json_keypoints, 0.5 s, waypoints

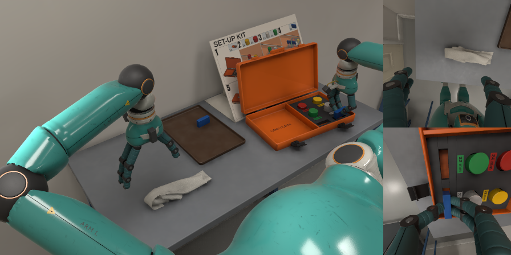R 350 -619 51, 0 -15 -99, 97 -22 3, 8, tips 0 -13 145, 12 13 146, -12 13 146. L 428 99 171, 0 0 -100, 0 -100 0, 126, tips 0 75 145, 12 -74 147, -12 -74 147. Base. Camera -138 377 744, 65 -47 -60, -62 -79 -5
{"right": {"points": [350.3, -600.4, 170.0, 336.0, -615.8, 51.0, 363.5, -622.1, 51.9], "thumb": [0.0, -12.5, 144.6], "index": [11.5, 12.6, 146.1], "middle": [-11.5, 13.0, 146.0]}, "left": {"points": [428.0, 99.2, 290.6, 428.0, 26.1, 170.6, 428.0, 172.2, 170.5], "thumb": [0.0, 75.1, 145.4], "index": [11.5, -74.0, 146.6], "middle": [-11.5, -74.0, 146.6]}, "base": [0.0, 0.0, 0.000]}

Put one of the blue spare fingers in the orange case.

{"right": {"points": [350.1, -600.7, 165.1, 342.0, -610.4, 45.4, 361.4, -614.9, 46.1], "thumb": [0.0, 5.6, 135.6], "index": [11.5, -3.4, 139.2], "middle": [-11.5, -2.0, 139.4]}, "left": {"points": [428.1, 99.2, 290.5, 428.2, 26.1, 170.5, 428.1, 172.2, 170.5]}}
